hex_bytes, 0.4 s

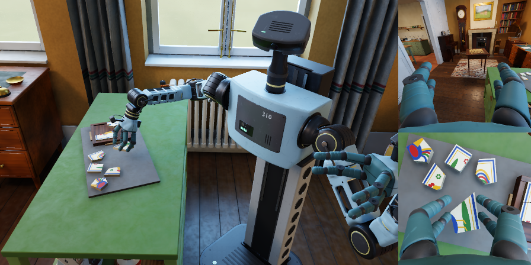R -316 794 1125, -35 91 -23, -57 -1 82, 42, tips 19 -30 130, 19 28 130, -19 33 131, -19 -33 131. L 274 403 460, -98 7 -18, -18 7 98, 112, tips 19 66 131, 19 -66 131, -19 -66 131, -19 66 131. Base. Camera 1644, 1 54 84, 100 -2 0

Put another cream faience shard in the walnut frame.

7A09D37D76647E8B5F9F4800800800800800800800800800800800800800800800800800800000800800800800800800800800800800800800800800800
